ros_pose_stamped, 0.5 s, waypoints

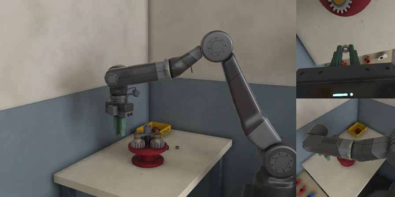R 627 72 967, 0 0 -100, -95 32 0, 16. Base. Camera 103 1085 1347, 36 -91 -21, -93 -37 -1
pose: {position: {x: 0.6268, y: 0.0722, z: 0.9671}, orientation: {x: 0.584, y: -0.812, z: 0.000, w: 0.001}}
gripper: {position: 0.0160}
base: {forward: 0.0000, left: 0.0000, turn_left: 0.000}

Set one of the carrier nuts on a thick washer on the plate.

pose: {position: {x: 0.6075, y: 0.0080, z: 0.9921}, orientation: {x: 0.894, y: -0.448, z: -0.001, w: 0.000}}
gripper: {position: 0.0002}
base: {forward: -0.0002, left: 0.0004, turn_left: 0.000}
